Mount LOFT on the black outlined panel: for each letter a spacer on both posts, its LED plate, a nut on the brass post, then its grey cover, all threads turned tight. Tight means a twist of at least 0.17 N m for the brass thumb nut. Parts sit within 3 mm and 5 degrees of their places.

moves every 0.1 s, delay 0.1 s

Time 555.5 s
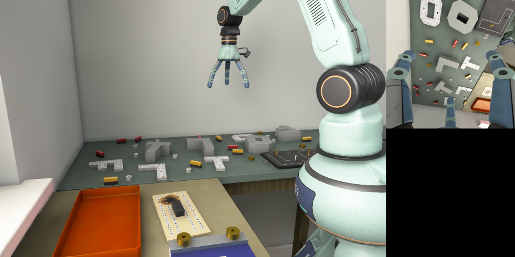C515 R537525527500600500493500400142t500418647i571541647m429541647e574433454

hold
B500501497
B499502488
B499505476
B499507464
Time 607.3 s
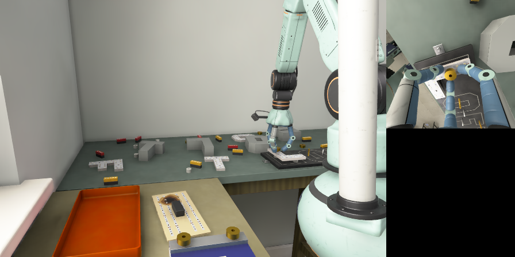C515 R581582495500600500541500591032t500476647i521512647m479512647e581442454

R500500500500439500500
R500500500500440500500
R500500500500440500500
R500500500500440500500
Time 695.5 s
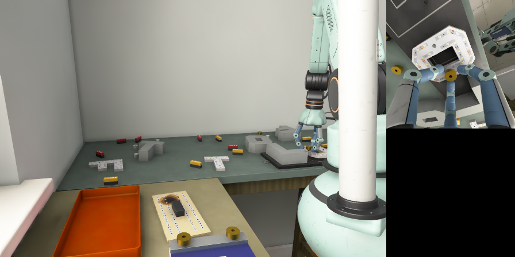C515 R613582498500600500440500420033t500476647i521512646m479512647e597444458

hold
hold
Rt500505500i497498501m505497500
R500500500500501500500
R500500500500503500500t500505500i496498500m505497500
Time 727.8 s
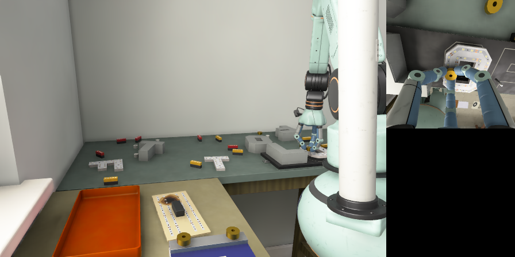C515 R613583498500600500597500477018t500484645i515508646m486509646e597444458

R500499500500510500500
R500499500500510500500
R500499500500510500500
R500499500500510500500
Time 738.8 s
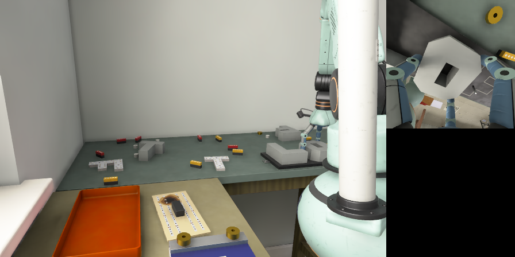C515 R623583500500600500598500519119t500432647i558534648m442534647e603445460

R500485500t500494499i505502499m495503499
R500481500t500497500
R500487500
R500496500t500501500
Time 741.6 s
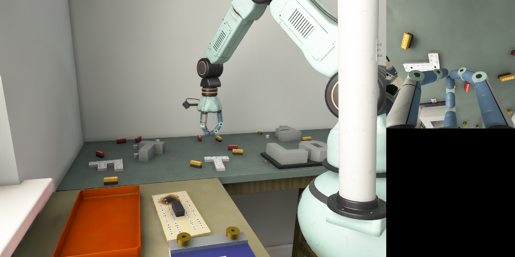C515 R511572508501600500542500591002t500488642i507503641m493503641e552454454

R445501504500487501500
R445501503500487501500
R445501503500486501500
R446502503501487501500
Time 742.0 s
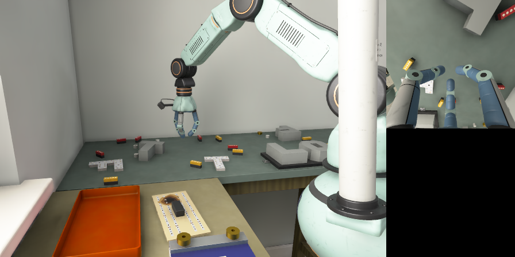C515 R487573510501600500523500597026t500479647i518510646m482510647e540466456

R454505503501489501500
R464506502500491501500
R477507502500494501500
R487507501
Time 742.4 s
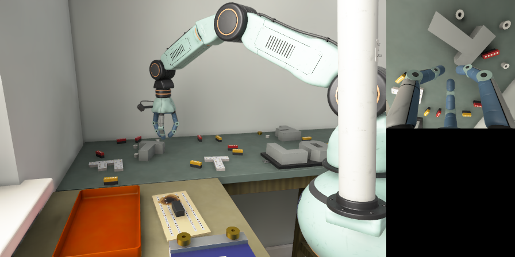C515 R471575511500600500510500600026t500479647i518510646m482510647e532479457

R495504500500499500500
hold
hold
B501499500
B507496500
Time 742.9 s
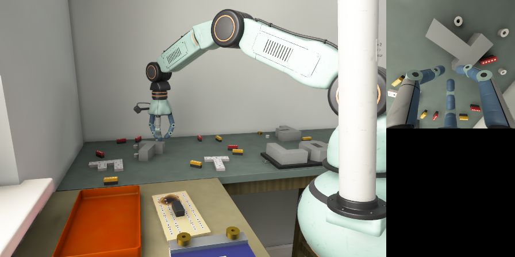C515 R470576511501600500509500600026t500479647i518510646m482510647e531480458

B518488501
B530480502
B540474502
R499502503500500500500 B545470502
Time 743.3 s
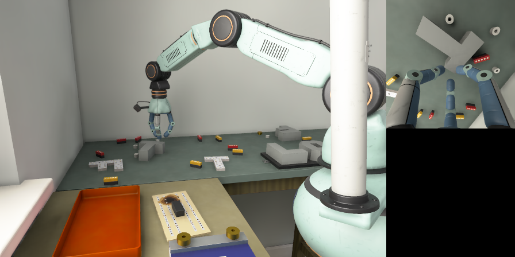C515 R468576521500600500508500600026t500479647i518510646m482510647e528480471

R499501501 B546470502
B542473503
B534478502
B523484501
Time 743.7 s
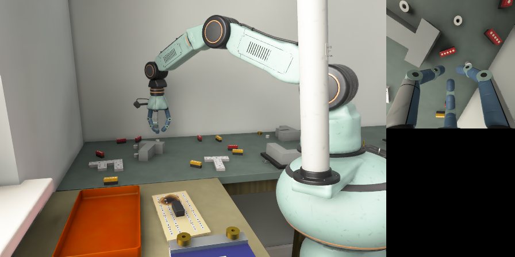C515 R463576543500600500508500600026t500479647i518510646m482510647e524480492

B511493500
hold
hold
hold
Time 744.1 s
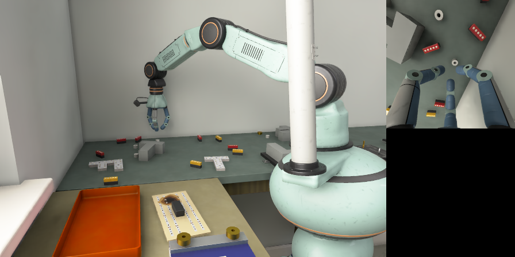C515 R462576548500600500508500600026t500479647i518510646m482510647e523480495

hold
hold
hold
hold
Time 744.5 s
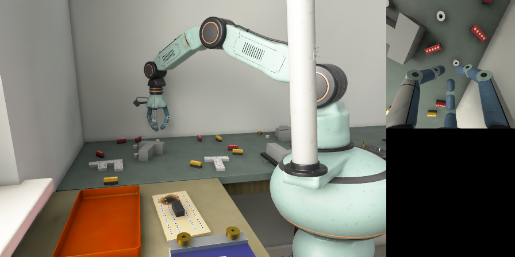C515 R462576548500600501508499600026t500479647i518510646m482510647e523480495

R499509504
R498518508
R497522509
R498521507
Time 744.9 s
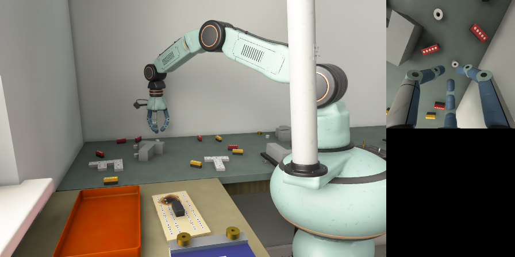C515 R461582550501600500508500600026t500479647i518510646m482510647e522486497

R499522504
R499522502
R500516501
R500509500
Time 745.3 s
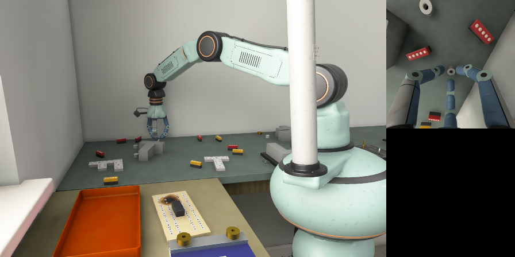C515 R461590551501600500508500600026t500479647i518510646m482510647e520492499

R500504500
hold
hold
Rt500505500i496498500m504498500
hold
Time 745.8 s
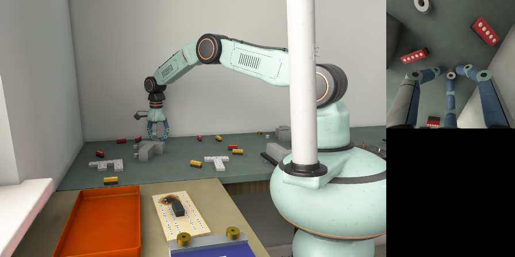C515 R461592551500600500508499600026t500479647i518510646m482510647e520493499

Rt500505500i496498500m504498500
Rt500502499i497498499m503498499
Rt500506497i492495496m508495496
Rt500510495i487493493m513493493
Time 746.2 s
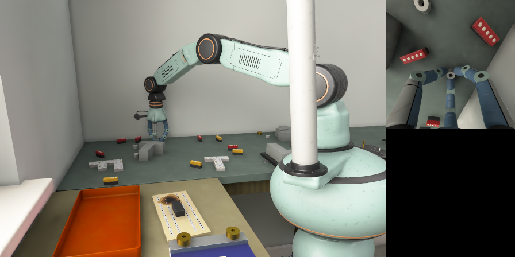C515 R461592551500600501508499600016t500484646i513508646m486508646e520493499

Rt500510496i487493493m513493493
R500498500
R501492500
R502483499
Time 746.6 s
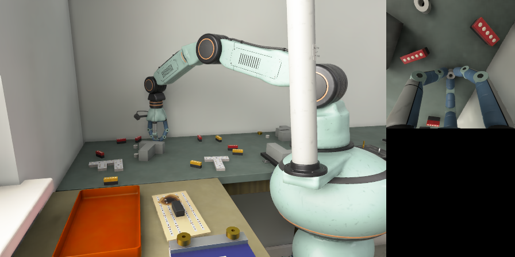C515 R461591551500600501508499600012t500486646i512507646m488507645e521492498

R509476498
R521471497
R534472495
R545478492
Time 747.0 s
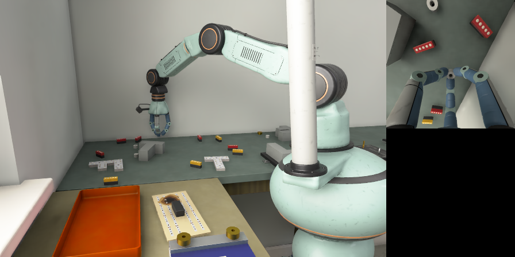C515 R467580550500600501508499600012t500486646i512507646m488507645e526477496

R551486490
R553494491
R554498491
R553499491
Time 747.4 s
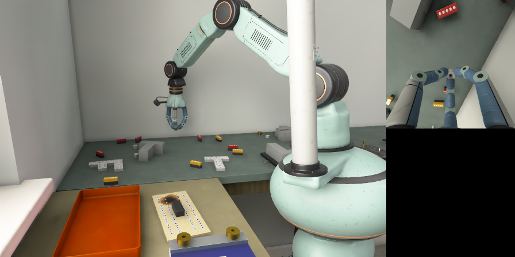C515 R489575546500600501507499600012t500486646i512507646m488507645e538460493

R554500491
R554500491
R555500490
R554500490
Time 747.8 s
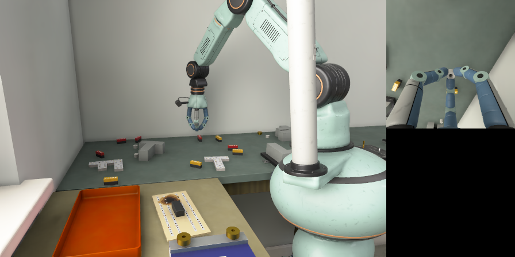C515 R512575542500600501507499600012t500486646i512507646m488507645e550450490

R554500491
R554500491i488492493m512495494
R554500491
R554500491
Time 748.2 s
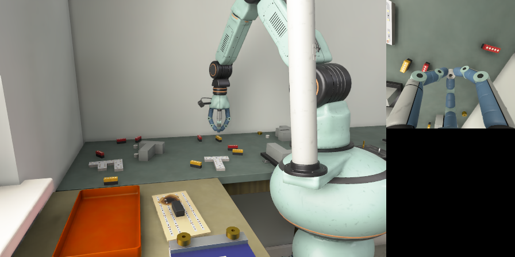C515 R536575538500600501507499600012t500486646i512507646m488507645e560443488

R553500491
R554499491
R553499491
R553500491
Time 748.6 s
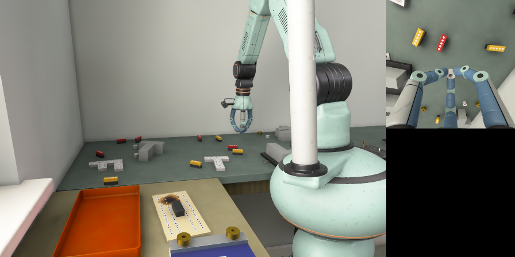C515 R559575533500600500507500600012t500486646i513507646m488507645e570439486

R553500491
R554500491
R554500491
R554500491
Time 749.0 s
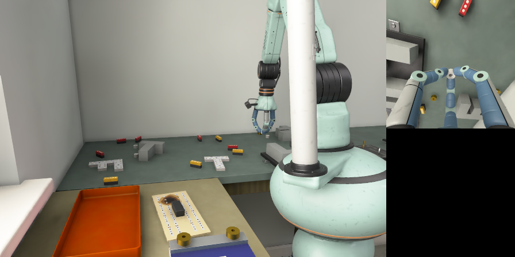C515 R583575529500600500507500600012t500486646i513507646m488507645e580437485

R553500491
R553501491
R554501492
R554500492
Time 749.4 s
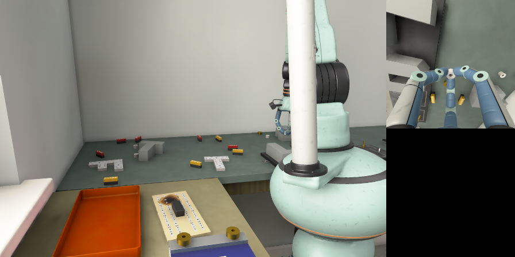C515 R606575525499600500507500600012t500486646i513507646m488507645e590436485

R555500491i487494493m511494494
R554500491
R554501492
R555503492
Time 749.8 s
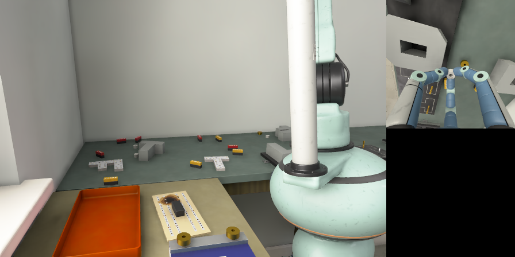C515 R629575520500600500507500600012t500486646i512507646m488507645e602438485

R550505492
R541506494
R530507496
R517508498
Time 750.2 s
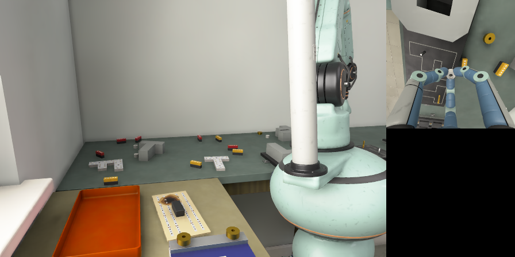C515 R649577517500600500507500600012t500486646i512507646m488507645e613441487

R508507499
hold
hold
hold
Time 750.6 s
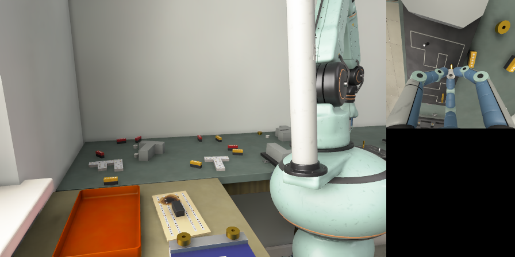C515 R652579516500600500507500600012t500486646i512507646m488507645e615443487

R500502501
R501503502
R501504501
R500505500
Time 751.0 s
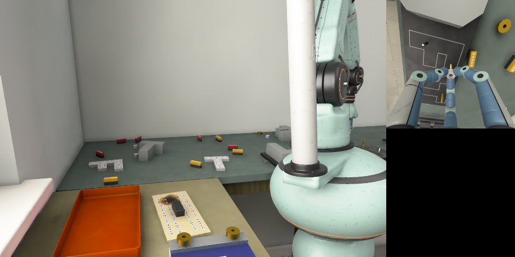C515 R652580517500600500507500600012t500486646i512507646m488507645e616443488

R499507500
R499508500t500509495i488493493m511495495
R500512500
R500516500
